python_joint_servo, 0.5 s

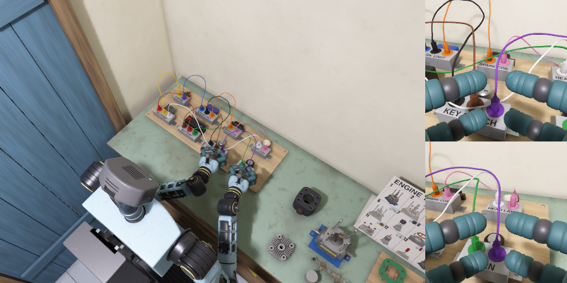R joints -5 24 -24 129 -11 -40 121, 524 -120 153, 94 25 -21, 26 -97 -1, 13, tips 19 -14 109, 19 14 109, -19 15 109, -19 -14 109. L joints 10 -1 -50 108 -61 -75 151, 521 35 153, 95 24 -21, 25 -97 0, 13, tips 19 14 109, 19 -15 109, -19 -15 109, -19 15 109. Torso joints 697. Base. Camera -46 -428 1408, 40 34 -85, 61 -79 -3
right.servo_j([-0.094, 0.412, -0.412, 2.252, -0.200, -0.703, 2.104])
right.gripper.move(0.013)
right.move_thumb(0.019, -0.014, 0.109)
right.move_index(0.019, 0.014, 0.109)
right.move_middle(-0.019, 0.015, 0.109)
right.move_ring(-0.019, -0.014, 0.109)
left.servo_j([0.172, -0.012, -0.877, 1.881, -1.071, -1.310, 2.628])
left.gripper.move(0.013)
left.move_thumb(0.019, 0.014, 0.109)
left.move_index(0.019, -0.015, 0.109)
left.move_middle(-0.019, -0.015, 0.109)
left.move_ring(-0.019, 0.015, 0.109)
torso.move(0.697)
base.move(0.000, 0.000, 0.000)

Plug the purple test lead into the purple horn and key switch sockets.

right.servo_j([-0.131, 0.453, -0.389, 2.377, -0.175, -0.781, 2.100])
right.move_index(0.019, 0.015, 0.109)
left.servo_j([0.157, -0.038, -0.913, 1.963, -1.098, -1.379, 2.556])
left.move_index(0.019, -0.014, 0.109)
left.move_ring(-0.019, 0.014, 0.109)
torso.move(0.696)
